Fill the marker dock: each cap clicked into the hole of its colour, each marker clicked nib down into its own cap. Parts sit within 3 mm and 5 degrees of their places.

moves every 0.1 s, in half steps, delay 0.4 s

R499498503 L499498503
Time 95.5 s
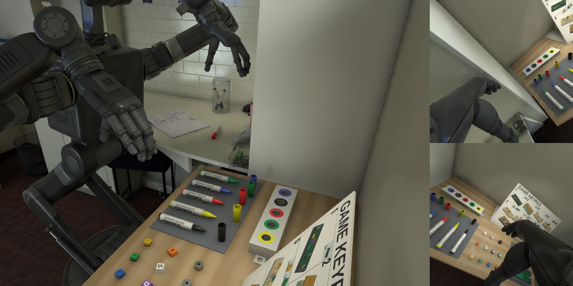C528 R457570378500600500588500453096t515488623i521606624m504606625r487607622l472604602e375561358 L507557473500600500412500547096t515512623i521394624m504394625r487393622l472396602e508532558

hold
Ri501500500r500489501l500498501
Ri502500500m501500500r500458494l502476507
Rm502500500r502436467l506446496
Rm502500500r503448447l507438468
Ri501500500r502477454l504461454
Rr501496475l502488462
Rr500500493l500501483
Rr500500498
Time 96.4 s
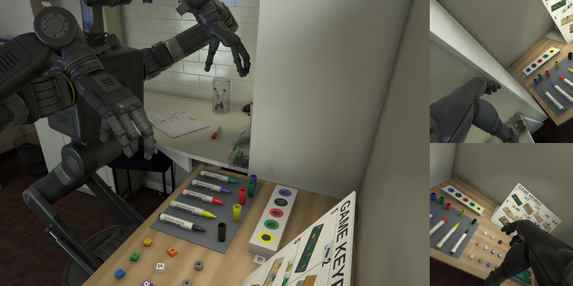C528 R457570378500600500588500453096t515488623i522605624m504606625r487579621l473591608e375561358 L507557473500600500412500547096t515512623i521394624m504394625r487393622l472396602e508532558

Rr500500498 L499500503
R499500503l501500499e494494501 Le499496503
Re488488503 Le498490505
Re483480506 L499500503e496484506
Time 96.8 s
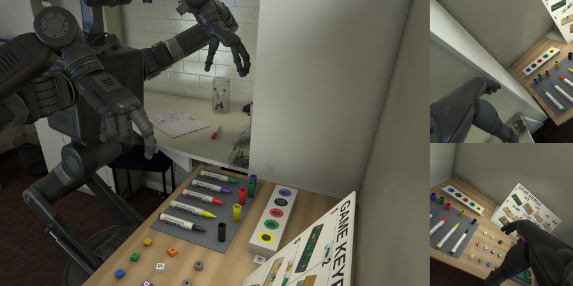C528 R457570378500600500588500453096t515488623i524605624m506606625r490540568l478539563e375561358 L507557473500600500412500547096t515512623i521394624m504394625r487393622l472396602e508532558

Re480474505 Le497480508
Re478470506 Le497478508
Re477468507 Le497474508
Re478468506 Le497474508
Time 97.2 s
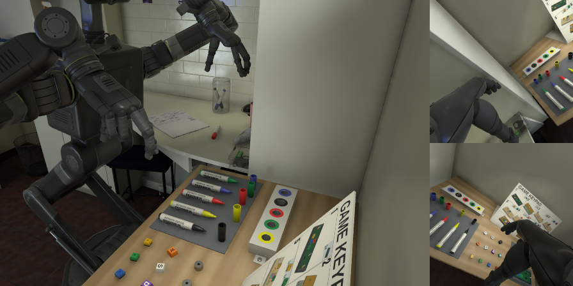C528 R457570378500600500588500453096t515488623i524605624m506606625r490540566l479539560e375560358 L508557473500600500412500547096t515512623i521394624m504394625r487393622l472396602e507531558

Re479466508 Le497472508
Re481468507 L499500503e496476506
Re485470505 L501496502e498478505
R498498501e488478503 Le499482503
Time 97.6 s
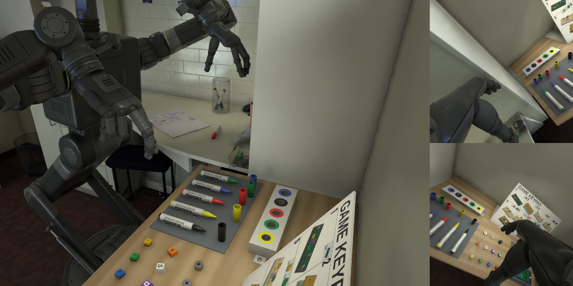C528 R457570378500600500588500453096t515488623i524605624m506606625r490540566l479539560e371554359 L507557473500600500412500547096t515512623i521394624m504394625r487393622l472396602e507526560

R501494502e495484503
Re496488502
hold
hold
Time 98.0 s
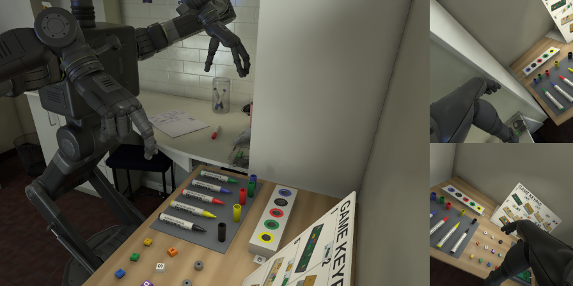C528 R457570378500600500588500453096t515488623i524605624m506606625r490540566l479539560e367548360 L507557473500600500412500547096t515512623i521394624m504394625r487393622l472396602e506521561

hold
hold
hold
E501512
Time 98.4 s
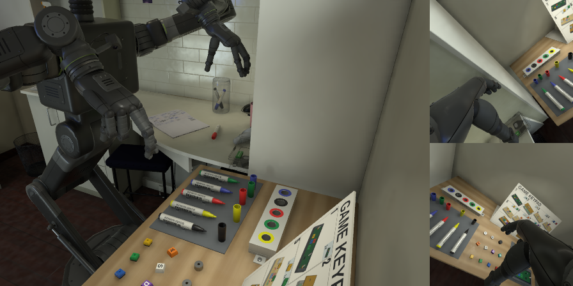C528 R457570378500600500588500453096t515488623i524605624m506606625r490540566l479539560e366545361 L508557473500600500412500547096t515512623i521394624m504394625r487393622l472396602e506519562

E502533
E504552
E504553
hold
hold
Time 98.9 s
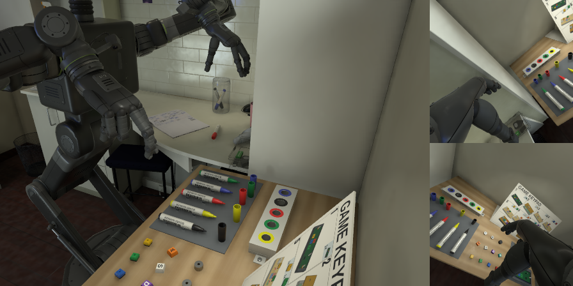C528 R457570378500600500588500453096t515488623i524605624m506606625r490540566l479539560e366545361 L507557473500600500412500547096t515512623i521394624m504394625r487393622l472396602e506519562

hold
hold
hold
hold
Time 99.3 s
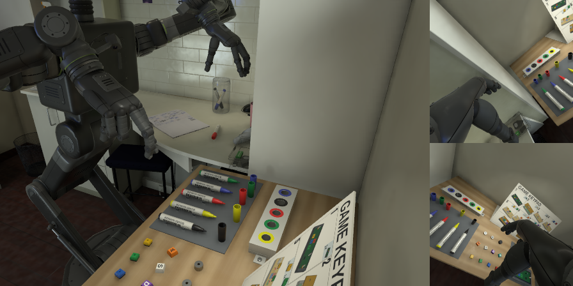C528 R457570378500600500588500453096t515488623i524605624m506606625r490540566l479539560e366545361 L508557473500600500412500547096t515512623i521394624m504394625r487393622l472396602e506519562

hold
L499500512500504500500
L499504527500508500500
L498510549500514500500
L497514567500518500500
L498518587498524501500
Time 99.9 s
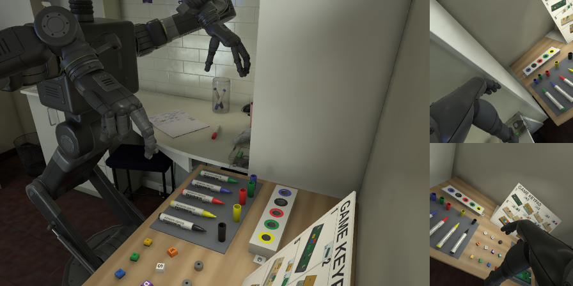C528 R457570378500600500588500453096t515488623i524605624m506606625r490540566l479539560e366545361 L507557473500600500412500548096t515512623i521394624m504394625r487393622l472396602e506519561

L499520599498530501500
L499522604500532500500
L498524602500530500500
L497522589500528500500
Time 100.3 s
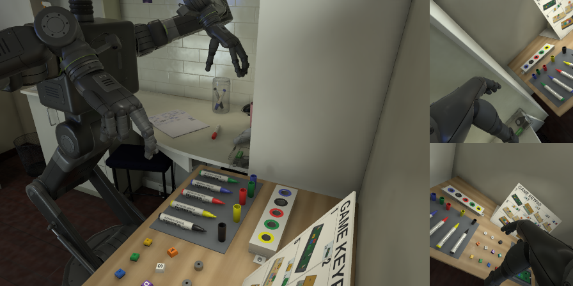C528 R457570378500600500588500453096t515488623i524605624m506606625r490540566l479539560e366545361 L507559483500600500417500556096t515512623i521394624m504394625r487393622l472396602e504523572

L498518578500524500500
L499510555500518500500
L501506537500512500500
L500504515
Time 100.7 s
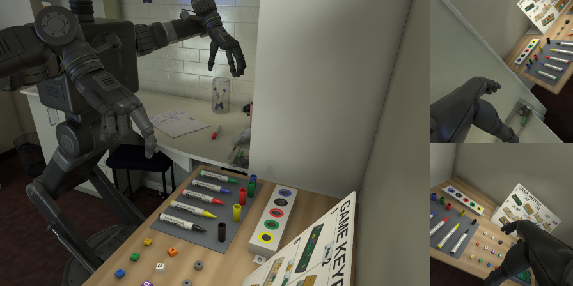C528 R457570379500600500588500453096t515488623i524605624m506606625r490540566l479539560e366545361 L507563501500600500429500571096t515512623i521394624m504394625r487393622l472396602e491535595

hold
hold
L502498499
hold
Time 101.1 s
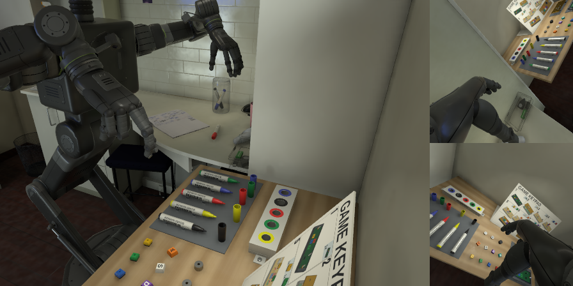C528 R457570379500600500588500453096t515488623i524605624m506606625r490540566l479539560e366545361 L506566514500600499440501580096t515512623i521394624m504394625r487393622l472396602e479541607

hold
R502502505504500498500
R508506518512500497500
R514510531521500497500
R521512546530502498500
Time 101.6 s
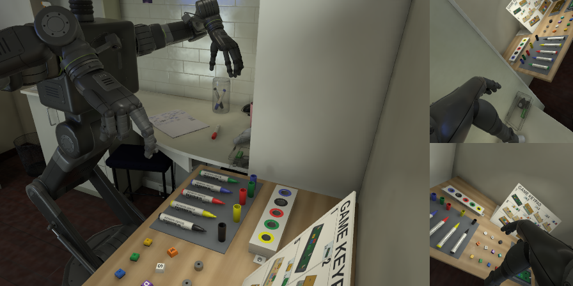C528 R457570379500600500588500453096t515488623i524605624m506606625r490540566l479539560e366545361 L506567514500600499440501580096t515512623i521394624m504394625r487393622l472396602e478542607

R526512558540504495500e512502497
R529512575550506495500e514500498
R532508584559508495500e522504499
R532502595570512499500e523510498
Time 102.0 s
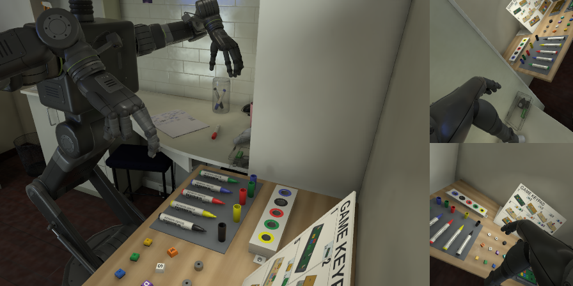C528 R459571382502600507588502453096t515488623i524605624m506606625r490540566l479539560e367546361 L506566514500600499440501580096t515512623i521394624m504394625r487393622l472396602e478542607

R534496603580516503500e523510498
R535484607587520509500e525510497
R536474604595526516500e532514499
R539462601605532523500e533516500
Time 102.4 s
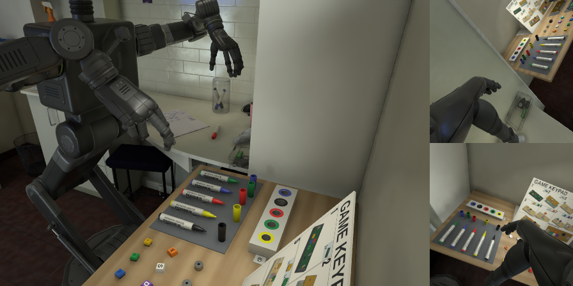C528 R463573395505594533587513452096t515488623i524605624m506606625r490540566l479539560e370546360 L506567514500600499440501580096t515512623i521394624m504394625r487393622l472396602e478542607

R546450591612536533500e535516500
R552444571616540542500e536516501
R561446553622544552500e538518502
R570452530625546562500e537522505
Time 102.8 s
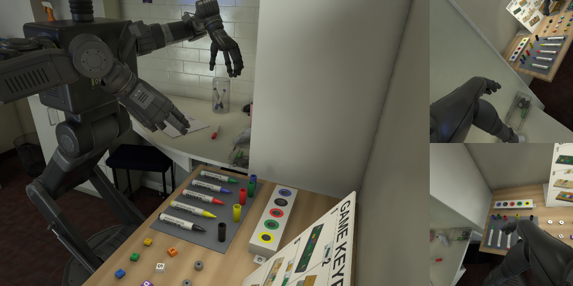C528 R471569420509557582579546459096t515488623i524605624m506606625r490540566l479539560e376549360 L506567514500600499440500580096t515512623i521394624m504394625r487393622l472396602e478542607

R581466505627548572500e540522506
R587484485628548578500e541522508
R593508467628552585500
R591530454630554588500
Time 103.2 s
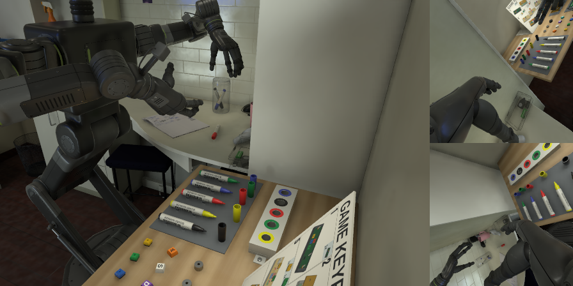C528 R482556436529488595552585495096t515488623i524605624m506606625r490540566l479539560e384552360 L507567514500600499440501580096t515512623i521394624m504394625r487393622l472396602e478542607

R584552442630556588500
R569566440626558584500
R553572439619560578500
R534568445613560570500
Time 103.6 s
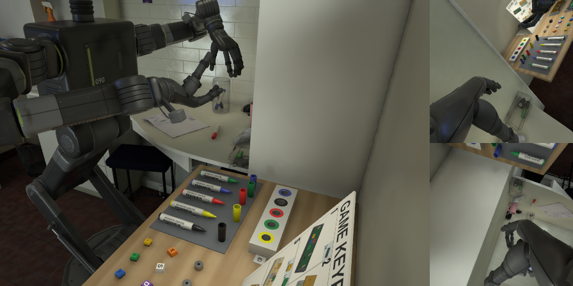C528 R501551433574450546515578561096t515488623i524605624m506606625r490540566l479539560e392556362 L507567514500600499440501580096t515512623i521394624m504394625r487393622l472396602e478542607

R517556451602560561500e525516511
R503546457595562556500e524510509
R490534463588560548500e521504508
R479528472579558543500
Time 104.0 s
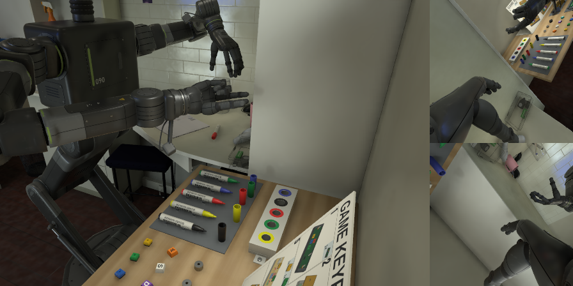C528 R516563421598485486516521596096t515488623i524605624m506606625r490540566l479539560e400560364 L507567514500600499440500580096t515512623i521394624m504394625r487393622l472396602e478542607

R469520479570554539500
R461516487562552536500
R457514493557548534500
R455512498550546532500
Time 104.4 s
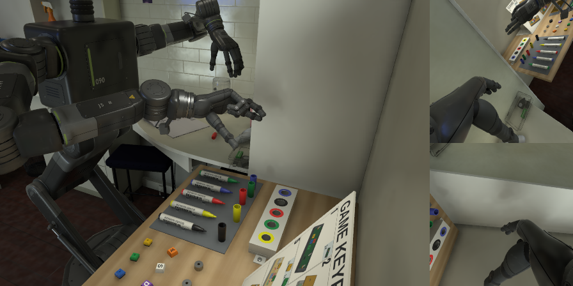C528 R518578409575551459561468572096t515488623i524605624m506606625r490540566l479539560e404563366 L507567514500600499440500580096t515512623i521394624m504394625r487393622l472396602e478542607

R454508501544542530500
R455506503537538529500e511504506
R456504505532534527500e511506506
R459504506526528523500e509504505
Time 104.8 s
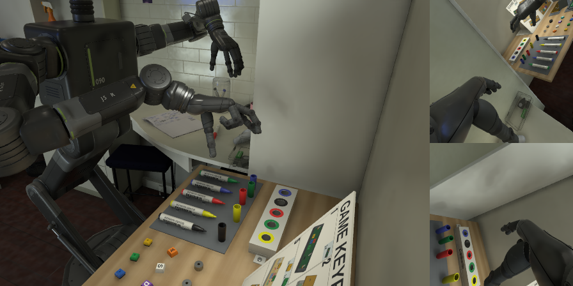C528 R511583407547581466587463533096t515488623i524605624m506606625r490540566l479539560e406564367 L507567514500600499440501580096t515512623i521394624m504394625r487393622l472396602e478542607

R461502507522524521500e508502503
R468500506517520519500
R471500504514516516500
R479498503509512511500
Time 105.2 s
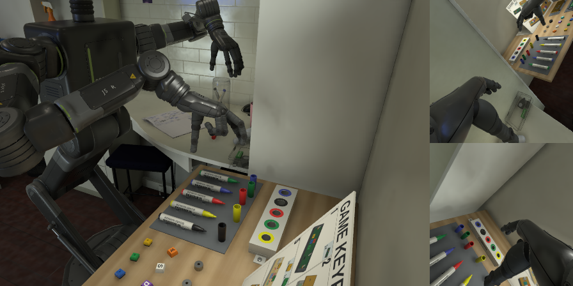C528 R502585408522596484597478498096t515488623i524605624m506606625r490540566l479539560e408565368 L507567514500600499440501580096t515512623i521394624m504394625r487393622l472396602e478542607

R485500500505508506500
R493498499502504504500
R496498500501502502500
hold
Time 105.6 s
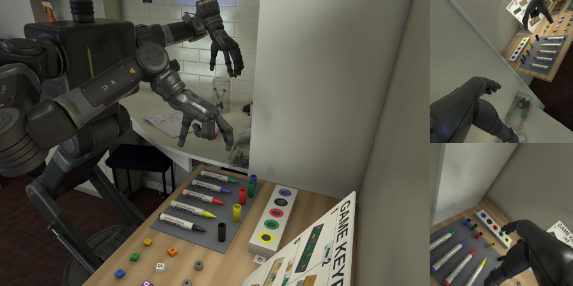C528 R493586410505600497597494478096t515488623i524605624m506606625r490540566l479539560e409565368 L507567514500600499440501580096t515512623i521394624m504394625r487393622l472396602e478542607

hold
hold
hold
hold
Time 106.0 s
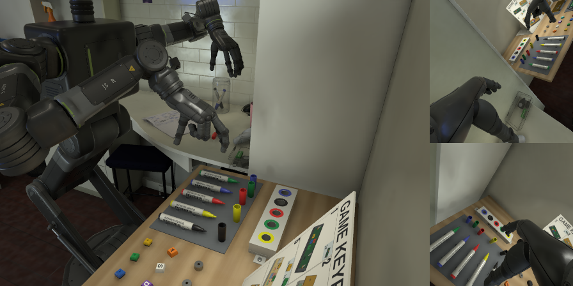C528 R491586410502600499597498474096t515488623i524605624m506606625r490540566l479539560e410564368 L507567514500600499440501580096t515512623i521394624m504394625r487393622l472396602e478542607

R498498496
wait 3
B501497500
B503486500
B507471500
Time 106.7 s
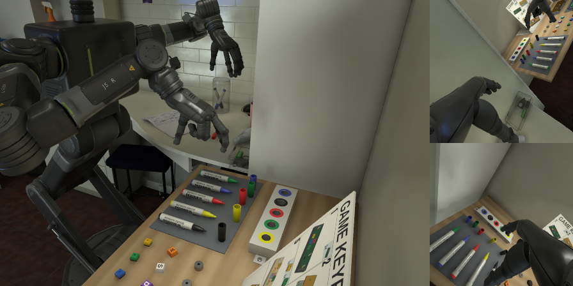C528 R491586410501600499597498474096t515488623i524605624m506606625r490540566l479539560e409564368 L507567514500600499440501580096t515512623i521394624m504394625r487393622l472396602e478542607

B511456500
B514448500
B514446500
B513451501
B509463501
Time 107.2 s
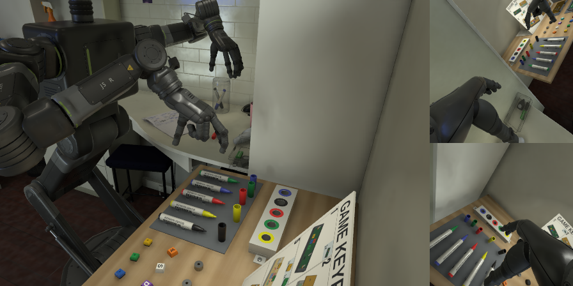C528 R490586407501600499597498474096t515488623i524605624m506606625r490540566l479539560e408564363 L506567511500600498440501580096t515512623i521394624m504394625r487393622l472396602e477542602

B505478500
hold
hold
hold
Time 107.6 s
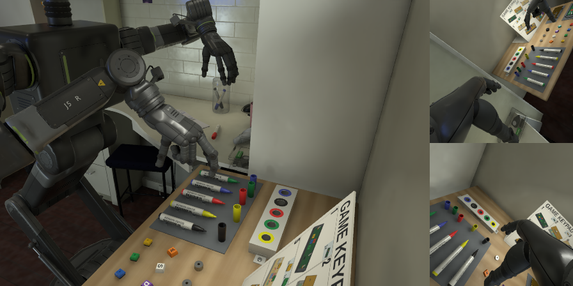C528 R484587382502600500597498474096t515488623i524605624m506606625r490540566l479539560e403564342 L500566486500600500440500580096t515512623i521394624m504394625r487393622l472396602e472542581

hold
hold
hold
hold
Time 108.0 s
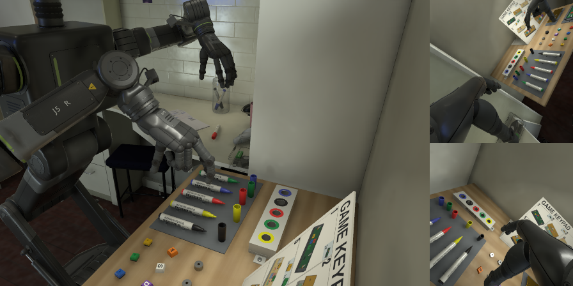C528 R483586379502600499597498474096t515488623i524605624m506606625r490540566l479539560e402564337 L499567482500600499440501580096t515512623i521394624m504394625r487393622l472396602e469542576

hold
hold
hold
R504500498t500503501i500494501m500497500
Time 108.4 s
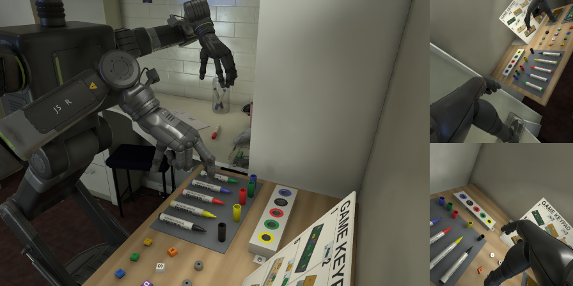C528 R483586378501600500597498474096t515488623i524605624m506606625r490540566l479539560e401564336 L499567482500600499440500580096t515512623i521394624m504394625r487393622l472396602e470542576

R510504498t500508501i500489501m500492500
R519512498t500512501i500486501m500488500
R526522499t500511501i500488500m500488500
R531532501t500511500i500489500m500488500
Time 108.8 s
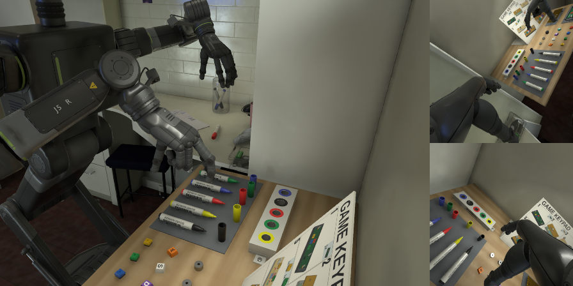C528 R483586379501600499597498474096t515488623i524605624m506606625r490540566l479539560e402564336 L499567482500600499440501580096t515512623i521394624m504394625r487393622l472396602e470542576

R531536501t500512500i500489500m500488500
R529540500t500511500i500489500m500488500
R529540500t500511500i500496500m500489500
R528542498t500503500i500496500m500495500
